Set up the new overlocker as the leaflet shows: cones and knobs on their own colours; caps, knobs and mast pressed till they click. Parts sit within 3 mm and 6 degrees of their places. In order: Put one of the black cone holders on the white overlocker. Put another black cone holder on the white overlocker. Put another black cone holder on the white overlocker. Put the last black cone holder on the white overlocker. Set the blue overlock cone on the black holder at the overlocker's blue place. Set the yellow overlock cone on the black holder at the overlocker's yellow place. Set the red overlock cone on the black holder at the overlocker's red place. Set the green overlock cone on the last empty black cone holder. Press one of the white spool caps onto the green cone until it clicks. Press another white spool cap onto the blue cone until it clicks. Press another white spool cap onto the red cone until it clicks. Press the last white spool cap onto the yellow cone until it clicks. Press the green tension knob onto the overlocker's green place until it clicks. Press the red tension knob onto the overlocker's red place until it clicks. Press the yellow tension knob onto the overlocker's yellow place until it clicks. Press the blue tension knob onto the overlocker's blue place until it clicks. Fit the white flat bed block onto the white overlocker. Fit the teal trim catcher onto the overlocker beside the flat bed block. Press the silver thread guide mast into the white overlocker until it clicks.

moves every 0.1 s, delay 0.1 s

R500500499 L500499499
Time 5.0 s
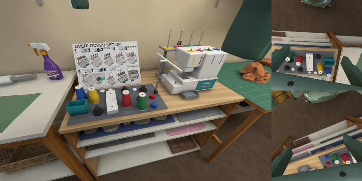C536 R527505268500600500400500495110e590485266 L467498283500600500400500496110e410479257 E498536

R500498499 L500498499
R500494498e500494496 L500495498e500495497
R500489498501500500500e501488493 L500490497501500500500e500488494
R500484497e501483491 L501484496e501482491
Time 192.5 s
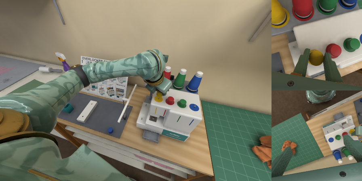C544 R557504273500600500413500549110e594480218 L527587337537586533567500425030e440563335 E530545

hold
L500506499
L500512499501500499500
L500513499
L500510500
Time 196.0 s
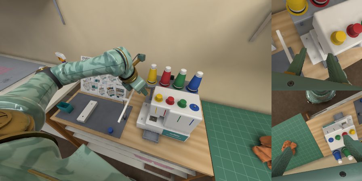C544 R557504273500600500413500549110e595480218 L502588339542586528556500417044e414562329 E530545

L451523505500506501500
L453527502500506500500
L457531498500506500500
L461535494500505500500
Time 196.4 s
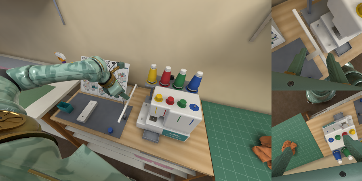C544 R557504273500600500413500549110e595480218 L481598341544586524548500412044e389554314 E530545

L466539489499504500500
L470541484499503500500
L475542480
L479542475
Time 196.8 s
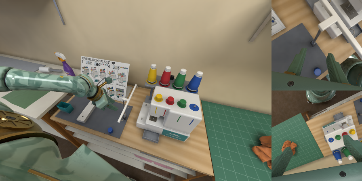C544 R557504273500600500413500549110e594480218 L467616336545587521543500410044e379542304 E530545

L483543473
L486544473500499500500
L490541478
L494534486
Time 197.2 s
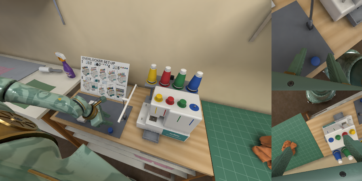C544 R557504273500600500413500549110e594480218 L460636325545587521544499410044e378543303 E530545

L497523494
L499510498
hold
hold
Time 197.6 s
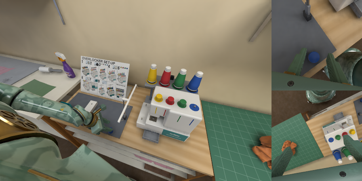C544 R557504273500600500413500549110e594480218 L459644322545587521544499410044e379550303 E530545

L500508501500499500504
L499517501
L500520500
L500520499
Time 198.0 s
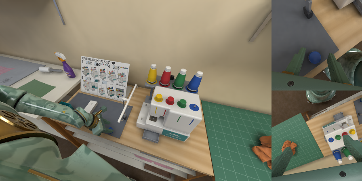C544 R557504273500600500413500549110e594480218 L459649323545587522545499410048e379553303 E530545

L499518499
L499514500501500501500
L500507500
L500502499500500500500
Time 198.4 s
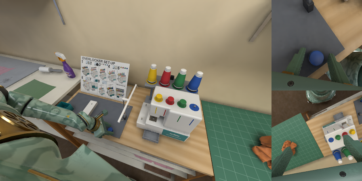C544 R557504273500600500413500549110e594480218 L459656323545587522544500410048e381559303 E530545

hold
hold
L500499500500500500460
L500499500500500500460
L500500500500500500464
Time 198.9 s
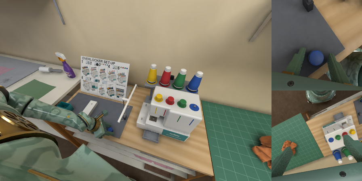C544 R557504273500600500413500549110e594480218 L459656323545587522544500410036e381560303 E530545

hold
L500497500
L500485501
L501470503
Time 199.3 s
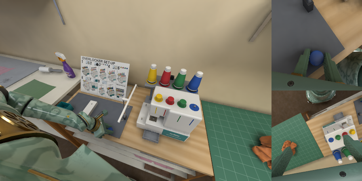C544 R557504273500600500413500549110e594480218 L459655323545587522545500410029e381560303 E530545

L501459508
L502453512
L503451516
L505451518
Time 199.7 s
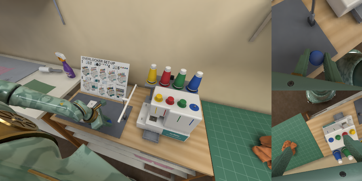C544 R557504273500600500413500549110e594480218 L459637327544587522545500410029e378547303 E530545

L509452519
L513453518
L518455516
L523456513
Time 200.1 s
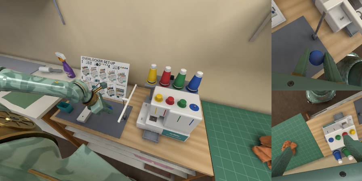C544 R557504273500600500413500549110e594480218 L463616335545587522544500410029e377536302 E530545

L530459510
L535462506
L539466503
L542469500e538543534
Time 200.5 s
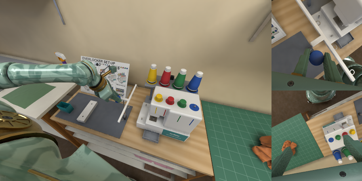C544 R557504273500600500413500549110e594480218 L477598338545587522544500410029e381545307 E530545

L545473498501499500500
L547478497
L549482495
L549485493
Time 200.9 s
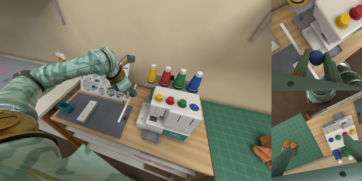C544 R557504273500600500413500549110e594479218 L497587337545587522545500411029e400561322 E530545

L549487492
L550489491
L551491490
L550492490
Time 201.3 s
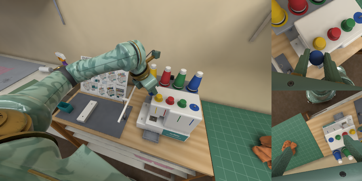C544 R557504273500600500413500549110e594480218 L519581333544587522545500411029e426563333 E530545

L550493490
L550493490e554497499
L550494490e552498495
L550496490e549497492
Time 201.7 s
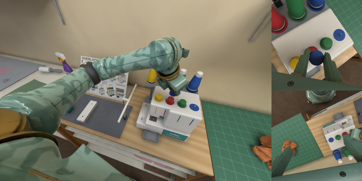C544 R557504273500600500413500549110e594480218 L542578329544587522545500411029e451560336 E530545

L547501491e544500489
L542506491e538504486
L531511494
L521515496
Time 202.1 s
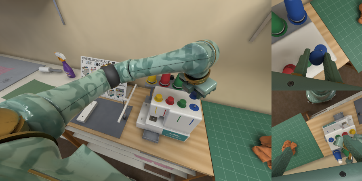C544 R557504273500600500413500549110e594480218 L561580325544587522545500411029e471560331 E530545

L513518497
L508518499
L503511500
L500504500
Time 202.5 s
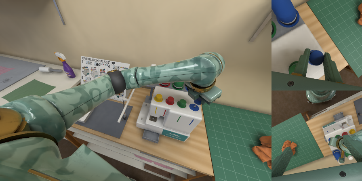C544 R557504273500600500413500549110e594480218 L567587324544587522545500411029e476564327 E530545

hold
L499500500
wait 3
L499500499
hold
